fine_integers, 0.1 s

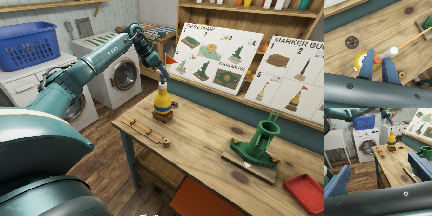R 287 -269 315, 26 96 -7, 96 -24 16, 110. L 603 397 288, 45 -39 -81, -65 -76 0, 16. Base. Head 36 40. Camera 98 50 600, 62 45 -64, 59 -81 0
28695,-26910,31499,-13931,-12591,-14656,11000,60281,39684,28793,26214,-9750,8538,1646,0,0,0,6276,6981

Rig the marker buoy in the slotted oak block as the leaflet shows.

28689,-26921,31498,-13926,-12591,-14655,11000,61759,41321,30011,25873,-10420,8496,6,4,-4,-2,6271,6981
